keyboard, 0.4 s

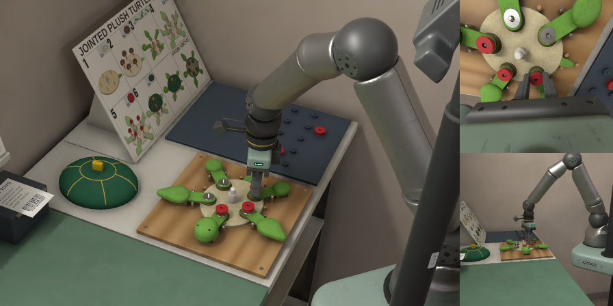R 125 1067 1279, 0 100 0, 8 0 100, 24. Base. Camera 1104, 4 61 79, 100 -6 0

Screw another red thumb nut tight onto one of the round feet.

> e48 x24
